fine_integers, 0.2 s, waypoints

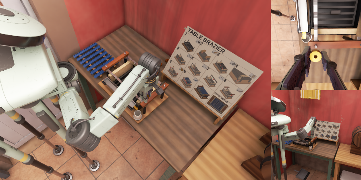R 551 -223 217, 0 -1 -100, 97 25 0, 26. Base. Camera 281 -622 1022, 25 48 -84, 89 -46 0
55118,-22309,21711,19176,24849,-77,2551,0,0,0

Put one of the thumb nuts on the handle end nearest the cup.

55058,-21752,21849,19154,24946,11,2122,10,39,0
